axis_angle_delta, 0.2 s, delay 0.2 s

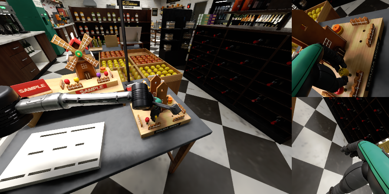R 278 -487 293, 1 0 -100, 78 -62 1, 96, tips 15 -12 123, 21 106 124, 4 106 125, -13 107 122, -28 104 102. L 466 -79 79, 1 -2 -100, -87 49 -2, 14, tips 15 -30 124, 24 -59 126, 6 -58 125, -10 -42 56, -22 -42 51. Base. Head -4 30. Camera 164 -7 448, 77 -7 -63, -8 -100 1

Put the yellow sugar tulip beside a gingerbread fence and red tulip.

right position: 0.0 0.0 0.0
left position: 0.0 0.0 -0.5; gripper: 0.0; thumb: 0.2 -1.2 -0.3; index: -0.2 0.9 -0.3; middle: 0.0 0.3 -0.2; ring: 0.0 0.0 0.0; little: 0.0 0.0 0.0
